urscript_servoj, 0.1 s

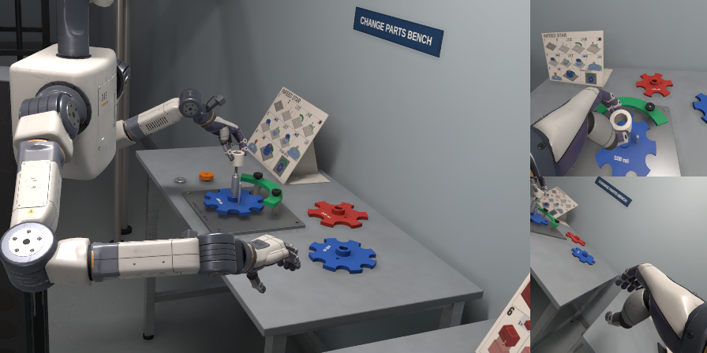R joints 16 60 -15 93 116 -50 -61, 559 -320 214, 31 40 -86, 53 68 50, 56, tips 15 11 125, 21 82 126, 4 82 125, -12 83 122, -27 85 109. L joints -21 34 34 132 29 -77 65, 418 460 198, 42 -27 -87, -55 -84 -1, 37, tips 15 -20 124, 24 -72 125, 6 -72 125, -10 -43 56, -22 -42 51. Torso joints 831. Base. Camera 548 -1542 887, -2 94 -35, 100 5 8
servoj([0.2878, 1.0490, -0.2568, 1.6269, 2.0187, -0.8672, -1.0627]) # right
rq_move(107) # right
set_thumb([0.015, 0.011, 0.125]) # right
set_index([0.021, 0.082, 0.126]) # right
set_middle([0.004, 0.082, 0.125]) # right
set_ring([-0.012, 0.083, 0.122]) # right
set_little([-0.027, 0.085, 0.109]) # right
servoj([-0.3721, 0.5892, 0.6001, 2.2963, 0.5102, -1.3473, 1.1337]) # left
rq_move(158) # left
set_thumb([0.015, -0.020, 0.124]) # left
set_index([0.024, -0.072, 0.125]) # left
set_middle([0.006, -0.072, 0.125]) # left
set_ring([-0.010, -0.043, 0.056]) # left
set_little([-0.022, -0.042, 0.051]) # left
set_torso([0.831])
set_base([0.000, 0.000, 0.0000])

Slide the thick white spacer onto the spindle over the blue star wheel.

set_little([-0.027, 0.084, 0.109]) # right
servoj([-0.3828, 0.5684, 0.5811, 2.2663, 0.4915, -1.3083, 1.1185]) # left
rq_move(197) # left
set_thumb([0.016, -0.039, 0.120]) # left
set_index([0.023, -0.065, 0.124]) # left
set_middle([0.006, -0.065, 0.123]) # left
set_little([-0.021, -0.041, 0.052]) # left
set_base([0.000, 0.000, 0.0001])
